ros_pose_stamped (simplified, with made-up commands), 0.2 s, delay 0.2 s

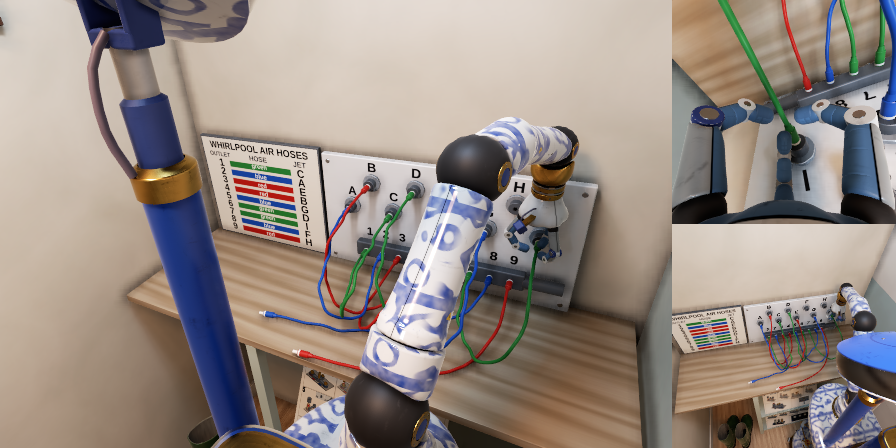R 601 -111 1086, 8 1 -100, 76 64 7, 27, tips 0 -21 132, 18 11 132, -20 12 133. Base. Camera -292 -167 1655, 73 46 -50, 49 -87 -7
pose: {position: {x: 0.6005, y: -0.1113, z: 1.0859}, orientation: {x: 0.423, y: 0.905, z: 0.024, w: 0.034}}
gripper: {position: 0.0273}
thumb: {thumb_x: 0.0000, thumb_y: -0.0213, thumb_z: 0.1322}
index: {index_x: 0.0179, index_y: 0.0107, index_z: 0.1324}
middle: {middle_x: -0.0196, middle_y: 0.0117, middle_z: 0.1334}
base: {forward: 0.0000, left: 0.0000, turn_left: 0.000}

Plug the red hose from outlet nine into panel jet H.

pose: {position: {x: 0.5124, y: -0.0505, z: 1.0941}, orientation: {x: 0.286, y: 0.957, z: 0.033, w: 0.032}}
gripper: {position: 0.0256}
index: {index_x: 0.0181, index_y: 0.0108, index_z: 0.1322}
middle: {middle_x: -0.0170, middle_y: 0.0112, middle_z: 0.1330}
